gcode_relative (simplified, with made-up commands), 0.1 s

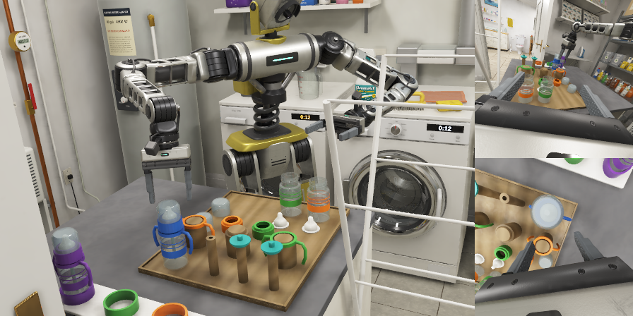R 464 -520 162, 16 -7 -98, -38 -92 0, 78. L 376 -17 196, 33 -94 -1, -94 -33 0, 110. Base. Camera 1519 -789 655, -86 37 -36, 42 91 -8

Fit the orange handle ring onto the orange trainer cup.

T1 G91 G1 X-3.0 Y14.4 Z-14.5 A1.0 B2.8 C1.1 S77.6
T2 G91 G1 X0.0 Y0.0 Z0.0 A0.0 B0.0 C0.0 S110.0
